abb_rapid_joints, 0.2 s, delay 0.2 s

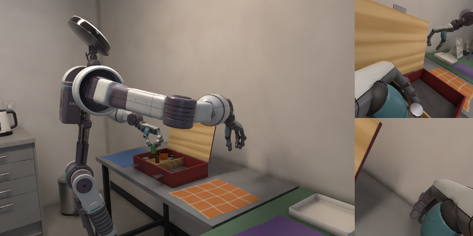R joints 78 72 -79 109 63 -52 31, 664 -378 1043, -1 -1 -100, 98 22 -1, 45, tips 21 25 153, 30 90 155, 6 91 154. L joints 57 71 -84 135 62 -17 55, 379 54 1002, -30 -70 -65, -91 42 -3, 23, tips 22 -35 153, 30 -78 155, 6 -79 154. Torso joints 560. Base. Camera -338 -1608 1493, 47 87 -18, 88 -48 -3
T_ROB_R: MoveAbsJ [78.5,71.9,-78.9,108.7,63.2,-51.7,31.2], vmax, fine, tool0;
T_ROB_R: g_MoveTo 45.3;
T_ROB_R: Set_thumb [20.8,24.8,152.9];
T_ROB_R: Set_index [29.6,90.1,154.8];
T_ROB_R: Set_middle [5.9,91.0,154.2];
T_ROB_L: MoveAbsJ [57.5,70.5,-84.2,134.9,61.9,-17.0,55.4], vmax, fine, tool0;
T_ROB_L: g_MoveTo 22.8;
T_ROB_L: Set_thumb [21.6,-35.4,152.6];
T_ROB_L: Set_index [30.3,-77.9,154.6];
T_ROB_L: Set_middle [5.7,-79.1,153.9];
Set_torso [560.3];
Set_base [0.0,0.0,0.0];

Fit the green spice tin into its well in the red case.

T_ROB_R: MoveAbsJ [78.4,71.9,-78.9,108.7,63.2,-51.6,31.3], vmax, fine, tool0;
T_ROB_R: g_MoveTo 45.7;
T_ROB_R: Set_thumb [20.9,24.8,152.9];
T_ROB_R: Set_index [29.5,89.9,154.9];
T_ROB_R: Set_middle [5.9,90.9,154.2];
T_ROB_L: MoveAbsJ [43.7,61.9,-76.4,133.4,41.2,-21.8,68.6], vmax, fine, tool0;
T_ROB_L: g_MoveTo 7.8;
T_ROB_L: Set_thumb [25.1,-58.8,145.6];
T_ROB_L: Set_index [29.5,-61.0,148.7];
T_ROB_L: Set_middle [6.0,-73.9,152.0];
Set_base [-0.2,-0.2,0.0];
